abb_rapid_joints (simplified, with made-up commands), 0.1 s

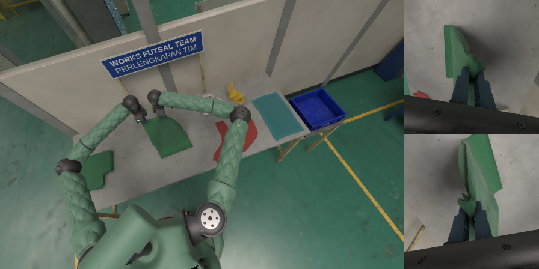R joints 91 42 -83 103 93 -94 -22, 788 -159 1177, 1 5 -100, -99 14 -1, 10. L joints 85 23 -74 93 85 -102 -28, 804 -29 1176, 0 -2 -100, 99 -13 0, 10. Torso joints 766. Base. Camera 45 -273 2160, 46 -8 -88, -33 -94 -9
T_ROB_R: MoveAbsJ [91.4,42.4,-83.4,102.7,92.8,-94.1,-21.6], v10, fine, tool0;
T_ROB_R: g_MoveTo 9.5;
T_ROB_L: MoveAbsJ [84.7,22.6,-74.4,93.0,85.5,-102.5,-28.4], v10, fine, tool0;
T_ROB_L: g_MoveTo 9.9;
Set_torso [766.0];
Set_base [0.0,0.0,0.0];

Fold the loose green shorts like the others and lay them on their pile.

T_ROB_R: MoveAbsJ [93.0,42.9,-83.4,104.1,94.2,-94.1,-14.0], v200, fine, tool0;
T_ROB_R: g_MoveTo 5.1;
T_ROB_L: MoveAbsJ [87.3,22.6,-76.0,92.1,87.9,-101.9,-35.3], v200, fine, tool0;
T_ROB_L: g_MoveTo 6.7;
Set_torso [771.2];
